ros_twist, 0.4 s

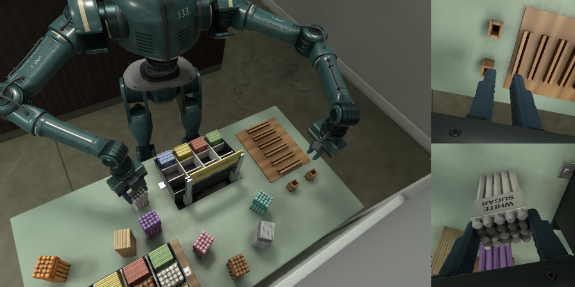R 484 -193 97, 21 12 -97, -50 86 0, 53. L 559 400 221, 0 0 -100, -98 -21 0, 18. Base. Camera 865 -137 957, -49 26 -83, 32 94 10

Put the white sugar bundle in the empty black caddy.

right_twist: {linear: {x: -0.001, y: 0.000, z: 0.044}, angular: {x: 0.00, y: 0.00, z: 0.00}}
right_gripper: {position: 0.048}
left_twist: {linear: {x: 0.000, y: 0.000, z: 0.000}, angular: {x: 0.00, y: 0.00, z: 0.00}}
left_gripper: {position: 0.018}
cmd_vel: {linear: {x: 0.000, y: 0.000}, angular: {z: 0.000}}
